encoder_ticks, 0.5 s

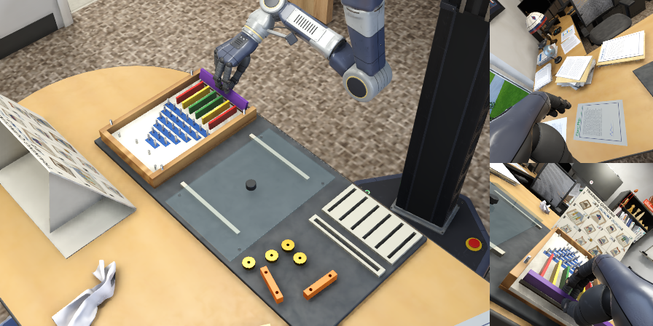R joints 89 -4 8 105 58 -91 -79, 227 -485 66, 35 -10 -93, 91 -19 36, 3, tips 15 38 124, 24 56 125, 6 56 125, -10 43 56, -22 42 51. L joints 74 82 -32 115 83 -115 29, 371 334 413, 0 0 -100, -100 0 0, 96, tips 15 12 123, 21 -106 124, 4 -106 125, -13 -107 122, -28 -104 102. Torso joints 554. Base. Camera 1179 297 1189, -52 -40 -76, -58 82 -4
3058,2002,2143,3243,2711,1017,1151,3,15,38,124,24,56,125,6,56,125,-10,43,56,-22,42,51,2886,2979,1680,3355,2993,736,2375,96,15,12,123,21,-106,124,4,-106,125,-13,-107,122,-28,-104,102,554,0,0,2048

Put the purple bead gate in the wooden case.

3058,1993,2147,3232,2712,1025,1131,0,17,53,118,22,49,122,5,48,121,-11,43,55,-21,41,52,2886,2979,1681,3356,2993,736,2375,96,15,12,123,21,-106,124,4,-106,125,-13,-107,122,-28,-104,102,554,0,0,2048
